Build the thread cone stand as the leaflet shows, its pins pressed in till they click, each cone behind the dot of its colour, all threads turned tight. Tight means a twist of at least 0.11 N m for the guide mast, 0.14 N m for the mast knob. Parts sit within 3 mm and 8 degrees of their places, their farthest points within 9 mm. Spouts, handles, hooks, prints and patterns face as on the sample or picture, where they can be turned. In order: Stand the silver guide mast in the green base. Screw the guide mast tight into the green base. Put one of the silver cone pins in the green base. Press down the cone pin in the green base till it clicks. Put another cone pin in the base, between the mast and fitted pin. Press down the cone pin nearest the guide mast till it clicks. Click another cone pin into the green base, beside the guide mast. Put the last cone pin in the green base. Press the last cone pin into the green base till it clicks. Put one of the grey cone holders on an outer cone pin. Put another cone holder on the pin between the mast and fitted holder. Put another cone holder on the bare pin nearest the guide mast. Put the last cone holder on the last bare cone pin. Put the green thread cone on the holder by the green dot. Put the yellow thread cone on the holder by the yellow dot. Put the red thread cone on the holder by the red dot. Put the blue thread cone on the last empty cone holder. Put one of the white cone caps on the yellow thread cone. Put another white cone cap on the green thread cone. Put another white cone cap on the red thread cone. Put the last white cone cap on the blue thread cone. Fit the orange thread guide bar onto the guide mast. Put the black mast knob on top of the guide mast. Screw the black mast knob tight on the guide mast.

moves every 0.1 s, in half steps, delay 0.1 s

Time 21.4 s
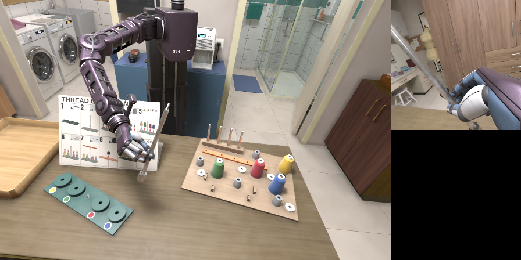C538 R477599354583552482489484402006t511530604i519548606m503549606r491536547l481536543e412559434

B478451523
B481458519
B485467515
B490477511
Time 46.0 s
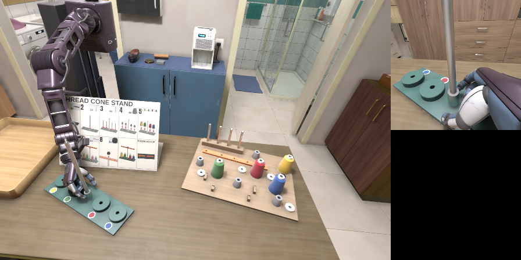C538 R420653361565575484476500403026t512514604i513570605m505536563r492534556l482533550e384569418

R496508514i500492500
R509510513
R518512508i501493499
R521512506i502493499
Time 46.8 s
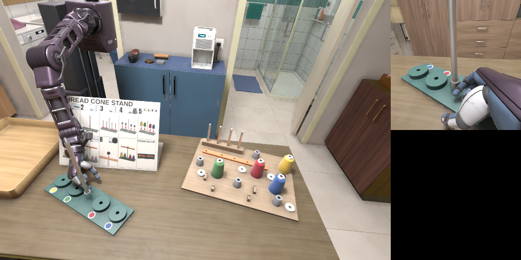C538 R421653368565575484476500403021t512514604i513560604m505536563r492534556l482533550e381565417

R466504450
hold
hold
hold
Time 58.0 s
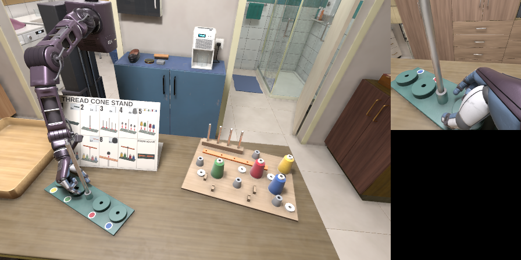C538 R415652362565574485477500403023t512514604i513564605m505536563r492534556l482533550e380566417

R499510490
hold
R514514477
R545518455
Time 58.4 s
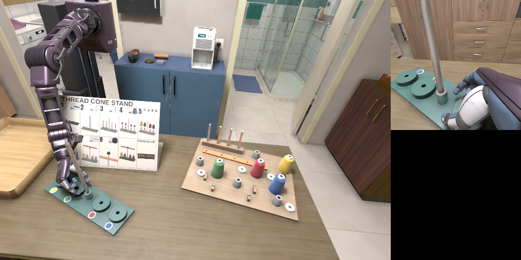C538 R415652362565575485477500403023t512514604i513565605m505536563r492534556l482533550e380566417

R552520459
R532516488
R504512507
R484508506
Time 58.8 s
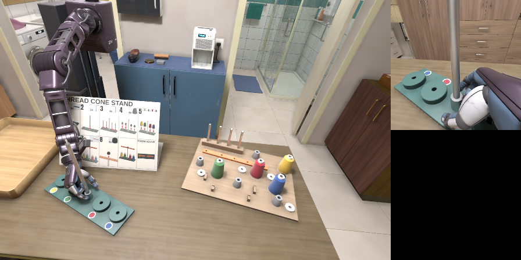C538 R423653359565575485477500403024t512514604i513566605m505536563r492534556l482533550e385571418

R477510504
R475510508i499493499
R485510516i499491499
R499510517i499489499
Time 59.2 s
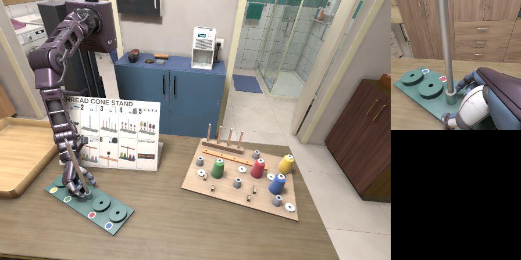C538 R419653362565575484477500403027t512514604i512571605m505536563r492534556l482533550e383568417

R513512515i500490499
R521512508i501489499
R519512510i502486499
R507512517i503484499
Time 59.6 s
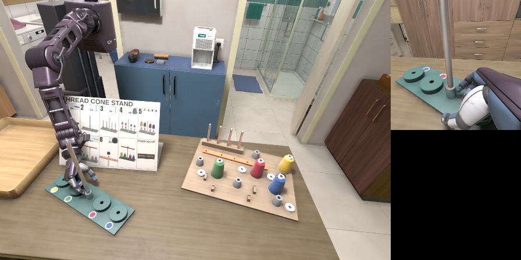C538 R420653366565575484476500403027t512514604i510572605m505536563r492534556l482533550e382566417

R487508501i503484499
R461502459i501496500
R458502444i500505501
R473508460i499507501
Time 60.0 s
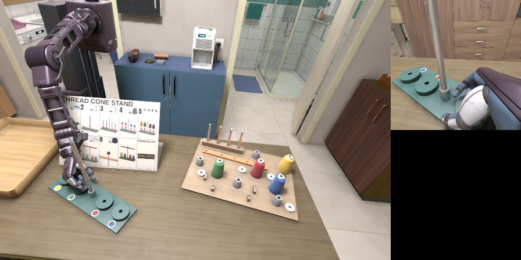C538 R417652364565575484477500403020t512514604i513558604m505536563r492534556l482533550e381566417

Ri499506501
hold
Ri500501500
hold
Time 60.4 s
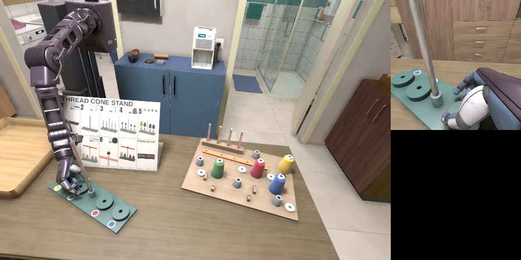C538 R415652362565575485477500403023t512514604i512565606m505536563r492534556l482533550e380566417

R498510489t500497501i501504501m500500503
Rt500490502i503511502m499503517
Rt501485501i504519500m499521535
Rt501483499i505518498m500541536
Rt500484497i505512497m501548523
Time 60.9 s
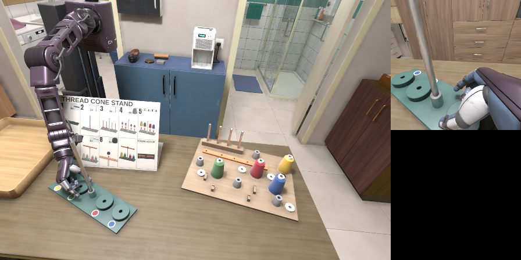C538 R415652362565574485477500403040t512505606i515576607m504540582r492534556l482533550e380566417

Ri503507499m501534508
Ri502503499m501517500
Rm500506500
Rm500502500
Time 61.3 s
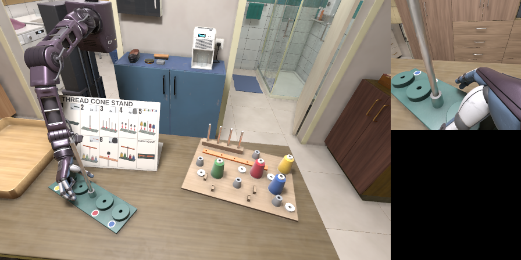C538 R415652362565574485477500403081t512490603i520589604m505587605r492534556l482533550e380566417

hold
hold
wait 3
R508512482500488506500t500514502i500493500m500492500
R518514476502478511500t500517502i500490500m500488500
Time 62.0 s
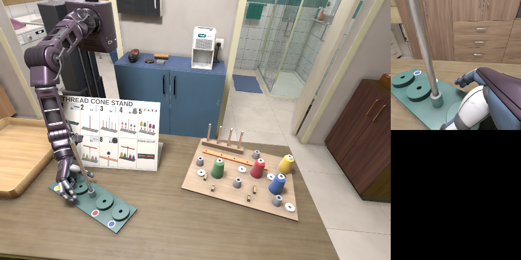C538 R415652362565575485477500403081t512490603i520586605m505589605r492534556l482533550e380566417

R523514472503474513500t500515501i500490500m500489500
R522514470502476511500t500511500i500491500m500488500
R523512466502476509500t500512500i500489500m500488500
R522514462504476510500t500508500i500490500m500488500
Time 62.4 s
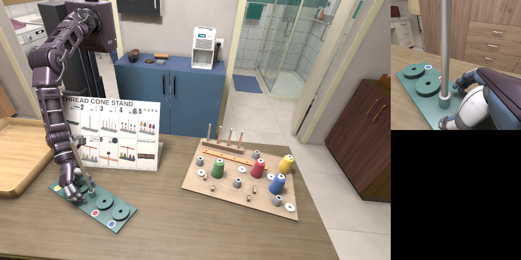C538 R420653360557582497497498400052t512508605i520573606m505574606r492534556l482533550e382568417

R521514460504478510500t500505500i500490500m500489500e510490499
R520514459502482509500t500503500i500495500m500494500
R512512460503492503500t500503500i500496500m500496500
Rt500501499i500497499m500498499
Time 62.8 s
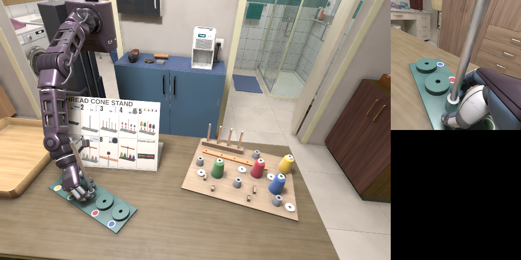C538 R424653359547588506516498401034t512515605i520562606m505562606r492534556l482533550e386572419

Rt501510498i500494498m500494498r500500498l501500498
Rt500501500i500500499m500499500r500500499l501500500
Ri500502501m500501501
Ri500503501r500500501
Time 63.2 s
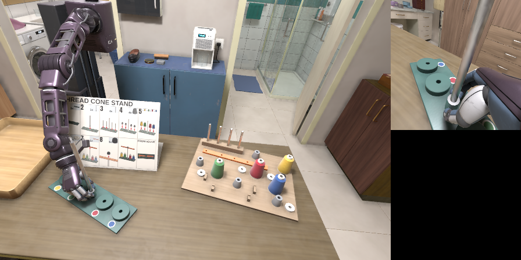C538 R424653359547588506517498401026t513520604i520558604m505559605r492534555l482533550e387573419

hold
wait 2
R502512463
hold
hold
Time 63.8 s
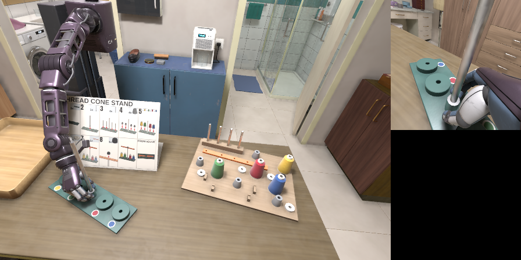C538 R424653359547588506516498401030t512518605i520560605m505560606r492534556l482533550e387573419

hold
Rt500506500i500495500m500494500
R499512466503508495500
Rt500506500i500495500m500494500
Rt500505500i500495500m500494500
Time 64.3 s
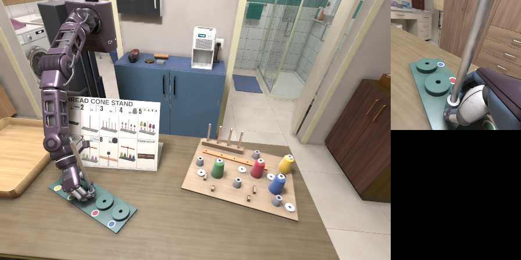C538 R424654358547588505516498401021t513522605i520556605m505556606r492534556l482533550e387573419

R502510466t500499500i500495500m500499499
R502510466503506495500t500502500i500499500m500498499
Rt501512496i499496498m500494497r500500499l500500499
Rt502521493i499492497m500489496r500500497l500500498
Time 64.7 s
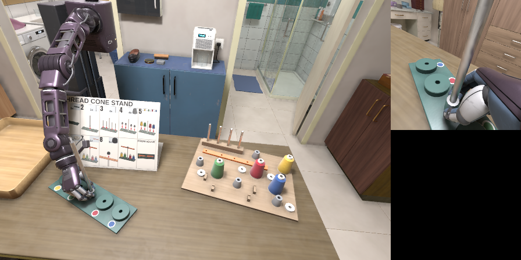C538 R424653358547588505516497401020t513522605i520554606m505555606r492534556l482533550e387573419

hold
R502510466503512495500l501500498
R502512466502522496500t502518494r500500498l501500498
R503512470503528497500t502520493i498492497m499490496r500500498
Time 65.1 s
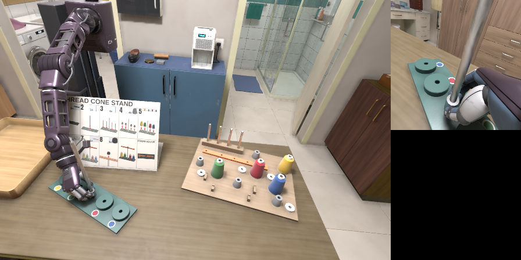C538 R424654358547588503513497401017t512524604i520553605m506553605r492534553l483533548e387573419

R503514476504528499500t503523492i498491497m499489495r500500498l500500498
R501516480504528499500t505525490i498490496m499487494r500500498l500500498e496458490
R500514482504530499500i499489496r500500498e499460490
R500514484503532497500t508524490m499486493r500500498l500500498e501462492
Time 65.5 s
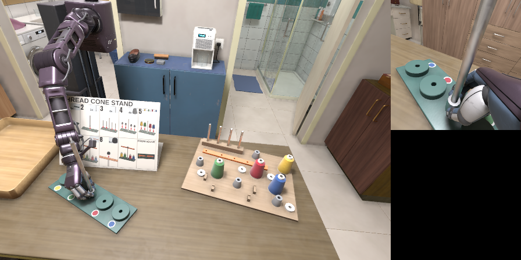C538 R424653359547588495493498400016t509525604i520553605m505554606r492533550l482533546e387569418

R500514484501532499500r500501498
R500514484500530500500
R499512487500530500500t509525491l500501499
R498514486499528499500
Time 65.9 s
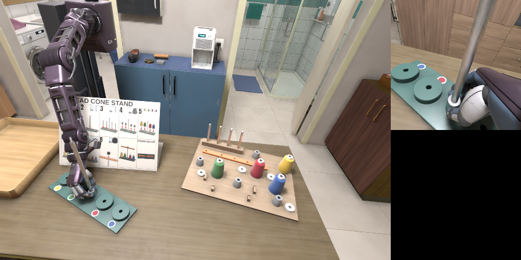C538 R424653359545588487472500404015t509525604i521552605m505554605r492534548l482533544e391567418

R498514486499520499500t510525491r500501499
R498514486
hold
Rt510525490m499486494r499501499l500501499
